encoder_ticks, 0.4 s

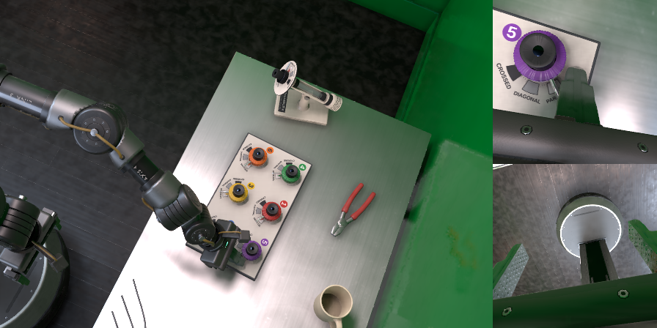R joints 131 -3 -106 93 -69 40 -173, 457 20 327, 0 0 -100, 0 -100 0, 110. L joints 87 10 -126 40 -36 1 -45, 819 237 40, 58 1 -82, 2 -100 0, 0. Torso joints 731. Camera 836 -121 1521, -6 38 -92, 91 39 10
3540,2015,844,3105,1259,2504,84,110,3038,2160,618,2505,1642,2057,1534,0,731

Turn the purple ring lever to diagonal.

3539,2015,843,3104,1260,2504,84,110,3065,2240,630,2653,1644,1986,1549,0,731
